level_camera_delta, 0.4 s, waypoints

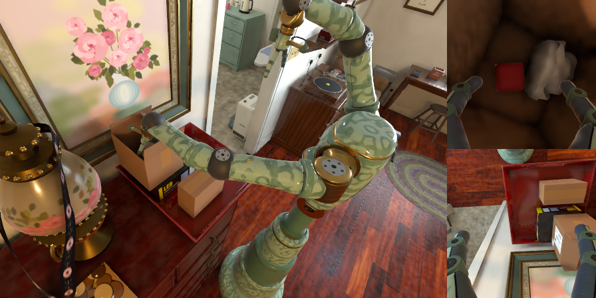R 184 283 603, 0 100 0, -63 0 -77, 83, tips 0 -50 96, 0 49 97. L -211 612 569, -34 90 28, 28 -18 94, 65, tips 0 38 97, 0 -37 97. Camera 842, 9 72 69, 99 -13 0

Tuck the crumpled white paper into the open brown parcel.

R500500501500500500500 L499457497503502497501t500500500i500500500
